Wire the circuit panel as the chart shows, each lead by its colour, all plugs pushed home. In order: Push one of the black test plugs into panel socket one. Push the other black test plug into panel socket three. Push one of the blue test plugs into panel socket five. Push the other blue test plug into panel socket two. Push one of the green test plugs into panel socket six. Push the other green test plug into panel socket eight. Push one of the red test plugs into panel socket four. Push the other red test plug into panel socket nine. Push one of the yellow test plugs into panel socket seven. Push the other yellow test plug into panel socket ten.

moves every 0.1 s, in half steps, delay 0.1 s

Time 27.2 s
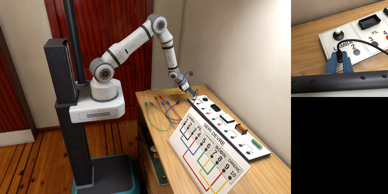C531 R593685565571571500500500400012e517559545

R498504499498500474500
R497506501498502468500
R497506501499502470500
R498504499500500481500
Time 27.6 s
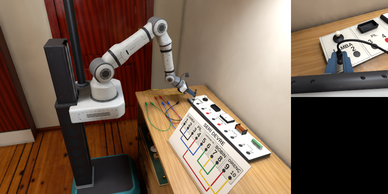C531 R593686565582557498499499400012e518564549

R500500500
hold
hold
hold
hold
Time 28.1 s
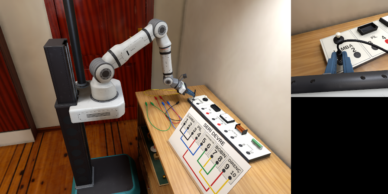C531 R593686565585552499499499400012e519567551

R498504499
R498508499
R500510500
R500510500
R500508500
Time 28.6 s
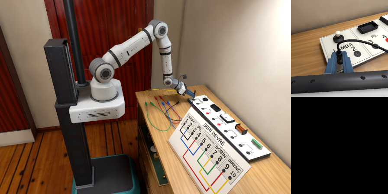C531 R592688565585552499499499400012e519568551

R500508500
hold
hold
hold
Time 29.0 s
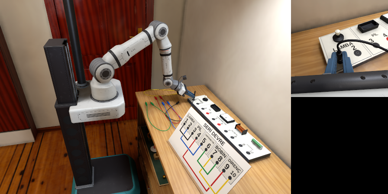C531 R593689565585552498499499400012e520569551

R498508499
R500514500
R500518500
R500518500
R498520499
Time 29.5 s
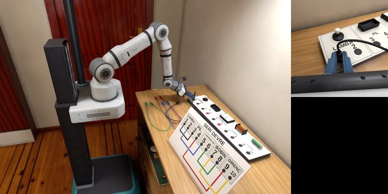C531 R593691565586552498499499400012e521571552

R500524500
R500526500499500504500
hold
R498518499
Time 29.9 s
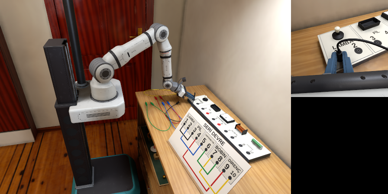C531 R593693565586550498498499400012e521573553

hold
R498514499
R498508499
hold
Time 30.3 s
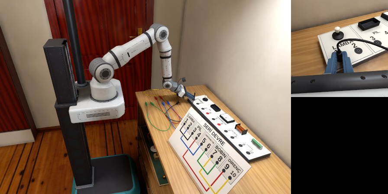C531 R593693565587550498498499400012e521574553

hold
R498506499
R498504499501500504520
R498502499
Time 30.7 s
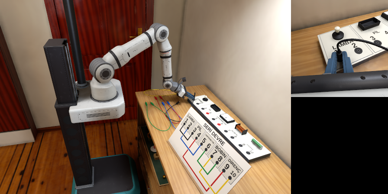C531 R593693565586551498498499400012e521573553

hold
hold
hold
R500500500
